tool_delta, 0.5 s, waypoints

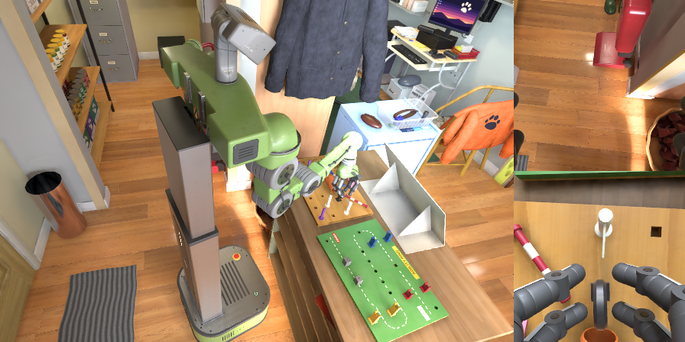R 460 1003 904, 9 97 -25, -94 0 -34, 21, tips 18 -19 147, 18 18 146, -18 18 147, -18 -19 146. L -288 779 1415, -16 87 47, 95 0 32, 126, tips 18 74 147, 18 -74 147, -18 -74 147, -18 74 147. Base. Camera 1093, 4 70 71, 100 -6 0

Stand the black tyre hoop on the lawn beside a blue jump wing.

R500500501500500500490t500505500i500496500m500495500r500504500 L500500500 B500500500
